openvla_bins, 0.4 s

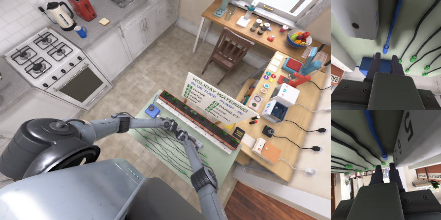R 257 316 916, 67 60 45, 54 -80 26, 18. L -33 104 986, -40 -7 92, -66 71 -23, 25. Base. Camera 1891, 0 -31 -95

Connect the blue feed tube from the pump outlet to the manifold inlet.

128 129 131 135 123 128 49 130 129 132 128 128 128 68 128 128 128
